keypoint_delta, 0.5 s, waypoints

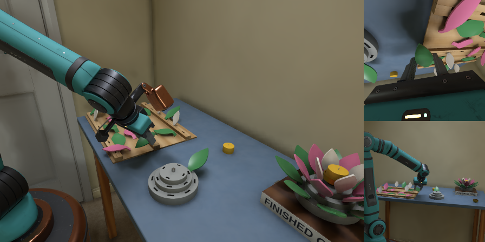R -106 338 592, 27 82 50, -82 -8 56, 42. Camera 406, 1 42 91, 100 -2 0

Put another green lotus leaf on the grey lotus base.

R540470455389545399463534440
